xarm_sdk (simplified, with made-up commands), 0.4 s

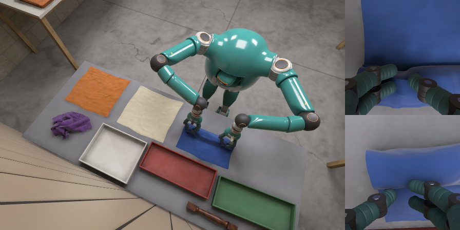R 509 -102 59, 26 0 -97, 0 100 0, 13, tips 0 -15 145, 12 14 146, -12 15 147. L 510 125 59, 26 -1 -97, -1 -100 0, 13, tips 0 15 145, 12 -15 147, -12 -15 146. Base. Camera 922 -72 1116, -39 -15 -91, -40 92 2
right.set_servo_cartesian([509.0, -101.6, 59.1, -180.0, 15.1, 179.9])
right.set_gripper_position(87)
right.move_thumb(0.0, -15.4, 145.3)
right.move_index(11.5, 14.5, 146.5)
right.move_middle(-11.5, 14.6, 146.7)
left.set_servo_cartesian([509.9, 125.4, 58.7, 179.7, -14.9, -0.8])
left.set_gripper_position(87)
left.move_thumb(0.0, 15.2, 145.3)
left.move_index(11.5, -14.5, 146.6)
left.move_middle(-11.5, -14.9, 146.4)
base.move(0.0, 0.0, 0.0)

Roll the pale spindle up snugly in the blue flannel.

right.set_servo_cartesian([510.4, -102.3, 55.6, -180.0, 15.0, 179.9])
right.set_gripper_position(88)
right.move_thumb(0.0, -15.2, 145.2)
right.move_index(11.5, 14.8, 146.2)
right.move_middle(-11.5, 14.6, 146.4)
left.set_servo_cartesian([511.3, 125.7, 55.4, 179.7, -14.9, -0.7])
left.set_gripper_position(91)
left.move_thumb(0.0, 15.5, 145.4)
left.move_index(11.5, -14.1, 145.9)
left.move_middle(-11.5, -14.6, 146.3)
base.move(0.0, 0.1, 0.0)
